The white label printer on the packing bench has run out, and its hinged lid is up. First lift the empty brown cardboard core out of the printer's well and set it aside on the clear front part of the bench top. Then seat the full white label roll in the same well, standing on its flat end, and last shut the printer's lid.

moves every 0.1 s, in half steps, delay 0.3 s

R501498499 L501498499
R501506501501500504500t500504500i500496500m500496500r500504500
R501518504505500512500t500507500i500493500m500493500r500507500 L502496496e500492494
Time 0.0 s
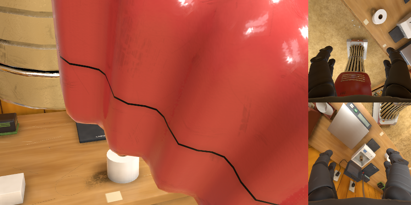C521 R562511450500600500456500410126t518426647i518574647m482574647r482426647e634466414 L499518357500600500544500590126t518574647i518426647m482426647r482574647e489495284

R501532507509498519500t500510500i500490500m500490500r500510500 L502496493e499488487
R502542509512498527500t500510500i500490500m500490500r500510500 L500496489e498486483
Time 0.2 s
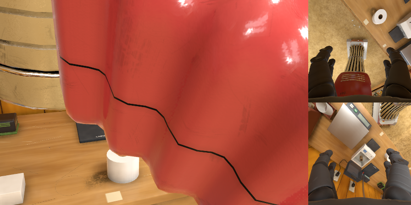C521 R562511450500600500456500410126t518426647i518574647m482574647r482426647e634466414 L499518357500600500544500590126t518574647i518426647m482426647r482574647e489495284

R498550510513498532500t500509500i500489500m500489500r500511500 L501498486e495490480
R494552511514498533500t500507500i500489500m500489500r500511500 L501498483e495488477
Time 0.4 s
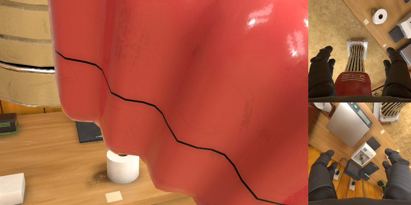C521 R561514451495600503456500410121t518431647i518568647m482568647r482432647e637468415 L499518356500600500544500590126t518574647i518426647m482426647r482574647e489495283

R491552511516498532500t500505500i500489500m500489500r500511500 L499496479e494488473
R490552510516498532500t500505500i500489500m500489500r500511500 L498496474e493490471
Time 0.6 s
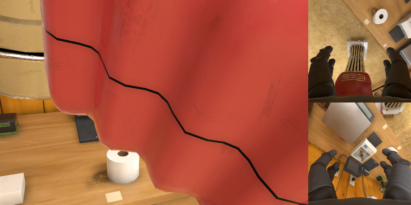C521 R561520452484598507457500410108t518438647i518562647m482562647r482438647e644472416 L499518355500600500544500590126t518574647i518426647m482426647r482574647e489493282

R488550511514498533500t500506500i500489500m500489500r500511500 L497496473e494486467
R485552511514498533500t500507500i500489500m500489500r500511500 L497498470e496480463
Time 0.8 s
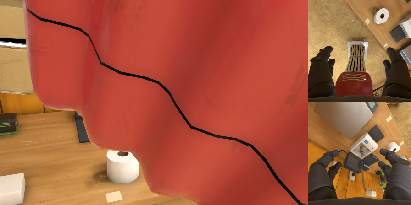C521 R560526454472595513458499409097t518443647i518555647m482555647r482445647e651480419 L499518353500600500544500590126t518574647i518426647m482426647r482574647e488492279

R483550511514498533500t500508500i500489500m500489500r500511500 L497498467e497478459
R481548512516498532500t500509500i500489500m500489500r500511500 L496496466e499476457
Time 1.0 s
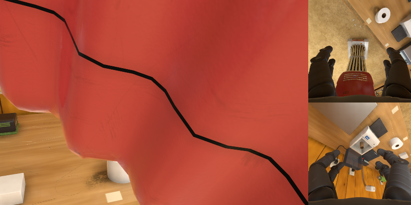C521 R558531455460590518459500409088t518445647i518549647m482549647r482451647e658487420 L498518350500600500544500590126t518574647i518426647m482426647r482574647e488491276

R478550512513500529500t500509500i500490500m500490500r500510500 L497496465e502474455
R474548513509504522500t500509500i500495500m500495500r500505500 L498496466e503476456
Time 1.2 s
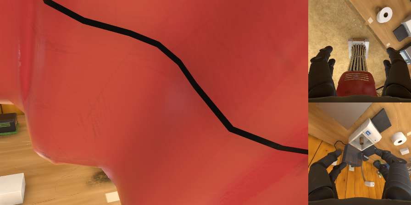C521 R556537457449583522460499408077t518450647i518543647m482543647r482457647e663494420 L498518347500600500544500590126t518574647i518426647m482426647r482574647e487488272

R466552513501510507500t500509500i500496500m500496500r500504500 L496498466e504476458
R457552515490518490500t500506500 L494498464e507474458
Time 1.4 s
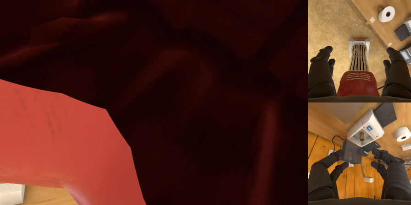C521 R553543458439575526461500408065t518455647i518536647m482536647r482464647e667497419 L497518343500600500544500590126t518574647i518426647m482426647r482574647e487486267

R460544515487520482500t500505500 L497498470e506482465
R466536513489518485500t500502499i500497499m500497499r500503499 L498498477
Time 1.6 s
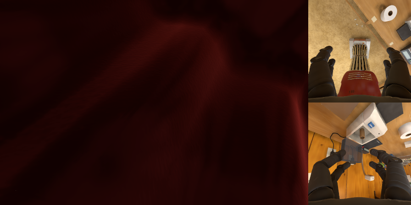C521 R550548460435570529459499409056t518461647i518533647m482533647r482467647e667498419 L497518340500600500544500590126t518574647i518426647m482426647r482574647e487483263

R468528510491516487500t500506499i500492498m500492498r500508498 L499496482
R471524510492514488500t500503500i500500499m500500499r500500499 L501496483
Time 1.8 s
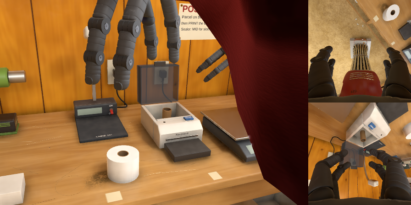C521 R545554461441575530452497412051t518465647i518532647m482532647r482468647e661502425 L496518336500600500544500590126t518574647i518426647m482426647r482574647e488480258

R475522512493512490500i500502500m500502500r500498500e435650536 L499498487
R478518509493510493500i500504501m500504501r500496501e430642521 L499498490
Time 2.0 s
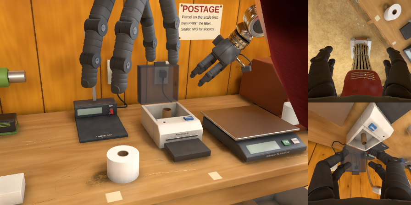C521 R541558463447579530447497415048t518467647i518530647m482530647r482470647e655509431 L496518334500600500544500590126t518574647i518426647m482426647r482574647e488479255

R477516505493510493500e427602513 L500496489
R476516503495510491500e433566507 L499496487
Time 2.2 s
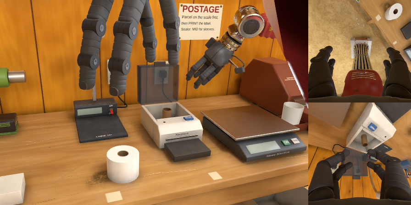C521 R538561464452583530442496418042t518470646i518528646m482528646r482472646e649521436 L496518332500600500544500590126t518574647i518426647m482426647r482574647e488480253

R473514506495510491500e435544506 L499498487
R460524513491514487500 L501498486
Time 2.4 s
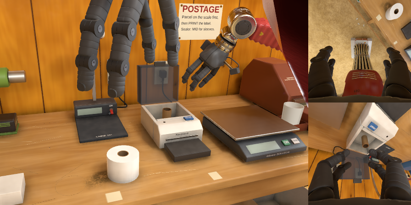C521 R536563465455585529439495421045t518469647i518530646m482530646r482469646e641537438 L496518331500600500544500590126t518574647i518426647m482426647r482574647e488480252

R443536515488520481500 L501498483
R432538514487522480500 L498498483
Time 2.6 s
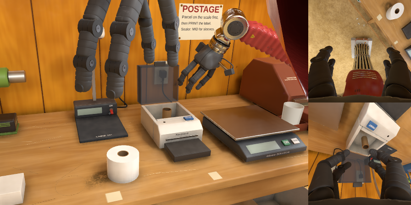C521 R533565466459587528436495423046t518469647i518531647m482531647r482469647e634545439 L495518330500600500544500590126t518574647i518426647m482426647r482574647e488480251

R433536513487522480500 L499498484
R450526511489516485500 L500496489
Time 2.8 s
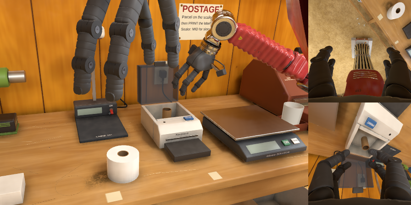C521 R529569467466590527432496427046t518469647i518531647m482531647r482469647e625550440 L496518328500600500544500590126t518574647i518426647m482426647r482574647e487480250

R464518509493512490500 L502496493
R481508506497508494500
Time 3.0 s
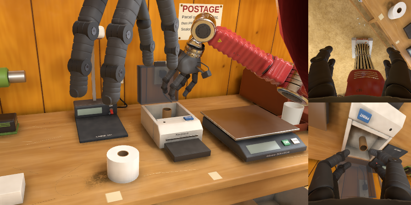C521 R521574469476594524425498433046t518469647i518531647m482531647r482469647e611553439 L495518327500600500544500590126t518574647i518426647m482426647r482574647e487480248

hold
hold
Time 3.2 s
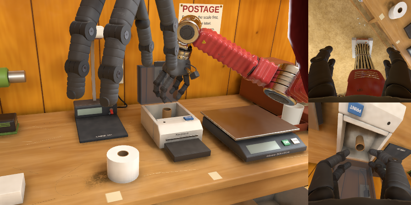C521 R516577470482596521422499438046t518469647i518531647m482531647r482469647e600554438 L495518326500600500544500590126t518574647i518426647m482426647r482574647e487481247

hold
R501498499
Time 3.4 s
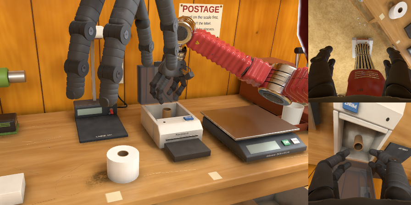C521 R514578470485597520420500440046t518469647i518531647m482531647r482469647e595554437 L495518325500600500544500590126t518574647i518426647m482426647r482574647e487481247

hold
L503496497
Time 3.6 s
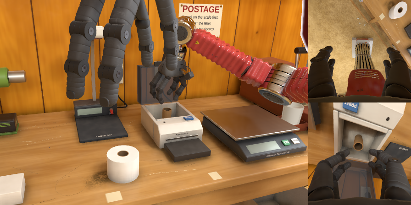C521 R515578470485597521420500440046t518469647i518531647m482531647r482469647e595554437 L495518325500600500544500590126t518574647i518426647m482426647r482574647e487481247

hold
L503494497
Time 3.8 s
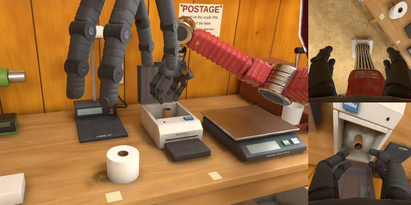C521 R515578470484597521420500440046t518469647i518531647m482531647r482469647e596554437 L495518325500600500544500590126t518574647i518426647m482426647r482574647e487481247

hold
R503496500
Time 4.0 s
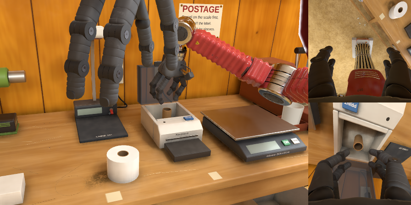C521 R515578470484597521420500440046t518469647i518531647m482531647r482469647e596554437 L495518325500600500544500590126t518574647i518426647m482426647r482574647e487481247

L503498500
R501504501
